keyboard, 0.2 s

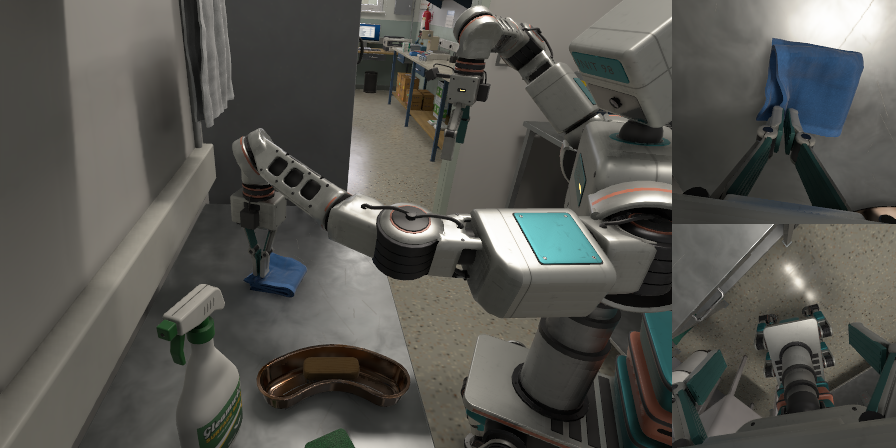R 302 299 954, 0 100 0, 43 0 90, 144. L -137 525 746, 0 100 0, 95 0 -30, 3. Camera 1474, 3 48 88, 100 -6 0

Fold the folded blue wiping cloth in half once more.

L> f1 z2
